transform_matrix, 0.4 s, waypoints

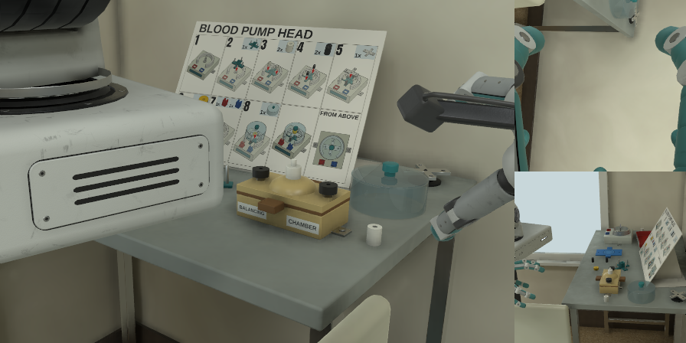R 355 -249 205, 68 52 -52, 73 -50 47, 149, tips 0 -83 147, 78 -26 147, 48 67 147, -48 67 147, -78 -26 147. Base. Camera -68 -436 337, 59 75 -30, 79 -62 2
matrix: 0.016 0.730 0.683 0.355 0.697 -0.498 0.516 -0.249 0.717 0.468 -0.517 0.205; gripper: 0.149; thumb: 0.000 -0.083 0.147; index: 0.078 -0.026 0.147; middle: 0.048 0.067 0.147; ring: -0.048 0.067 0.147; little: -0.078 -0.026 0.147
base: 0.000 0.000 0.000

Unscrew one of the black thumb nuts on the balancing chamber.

matrix: -0.249 0.871 0.423 0.362 0.868 0.006 0.497 -0.247 0.430 0.491 -0.758 0.208; gripper: 0.121; thumb: 0.000 -0.071 0.147; index: 0.063 -0.020 0.147; middle: 0.039 0.053 0.147; ring: -0.039 0.053 0.147; little: -0.063 -0.020 0.147
